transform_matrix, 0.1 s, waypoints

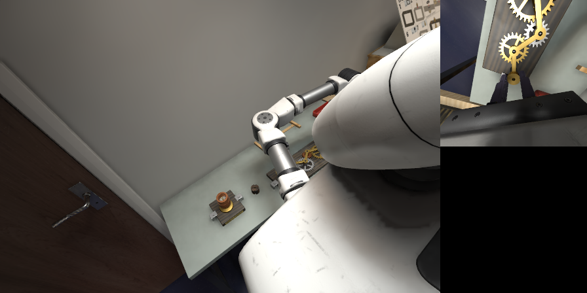R 505 -498 68, 0 0 -100, 86 51 0, 25. Base. Camera 148 202 746, 68 -26 -68, -56 -79 -26
matrix: -0.510 0.860 -0.003 0.505 0.860 0.510 0.003 -0.498 0.004 -0.001 -1.000 0.068; gripper: 0.025
base: 0.000 0.000 0.000

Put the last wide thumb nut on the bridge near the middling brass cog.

matrix: -0.103 0.995 -0.007 0.504 0.995 0.103 -0.001 -0.499 0.000 -0.007 -1.000 0.068; gripper: 0.033
base: 0.000 0.000 0.001
